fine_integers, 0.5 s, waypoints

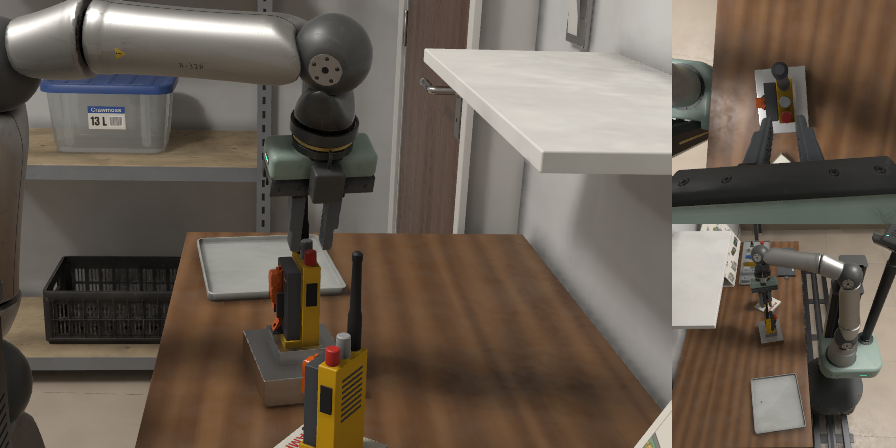R 4 -381 186, 32 6 -95, 19 -98 0, 25. Base. Camera -979 -330 527, 95 -8 -31, -7 -100 3
354,-38130,18575,-30528,-2954,-5069,2473,0,0,0

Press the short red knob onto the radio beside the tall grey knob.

-1056,-29584,22092,-30875,-2959,-3375,2473,66,-4,0
